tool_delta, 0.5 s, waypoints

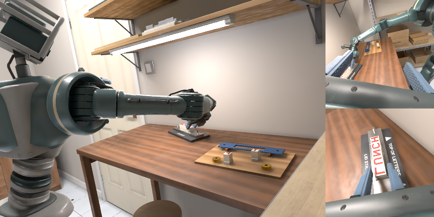R 102 306 1154, -33 62 71, 91 1 42, 32. L -323 54 1158, 72 20 -67, -67 43 -60, 110. Base. Camera 1266, -2 17 99, 99 15 0

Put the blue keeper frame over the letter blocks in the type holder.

R493509452466499526528 L500500500 B500500500
